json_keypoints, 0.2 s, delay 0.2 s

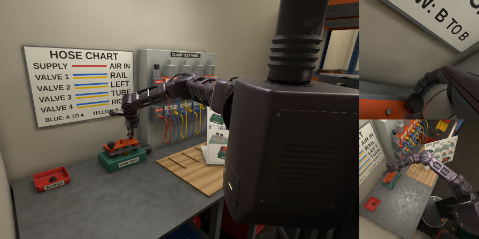R 479 -584 123, -1 0 -100, 19 -98 0, 38, tips 13 14 105, 20 65 106, 5 65 106, -8 34 50, -19 34 44. Base. Camera 203 325 497, 4 -95 -30, -100 -5 4
{"arm": {"points": [480.0, -584.2, 243.3, 473.3, -556.0, 123.3, 484.5, -612.7, 123.3], "thumb": [12.5, 14.3, 104.6], "index": [20.2, 64.7, 105.8], "middle": [5.2, 64.6, 105.6], "ring": [-8.1, 33.9, 49.6], "little": [-18.5, 34.4, 44.3]}, "base": [0.0, 0.0, 0.000]}

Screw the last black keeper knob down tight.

{"arm": {"points": [478.8, -584.4, 243.5, 454.1, -568.4, 123.7, 502.4, -599.7, 123.4], "thumb": [12.6, 13.7, 104.6], "index": [20.3, 64.3, 105.7], "middle": [5.3, 64.2, 104.9], "ring": [-8.1, 33.5, 53.1], "little": [-18.0, 33.4, 47.6]}}
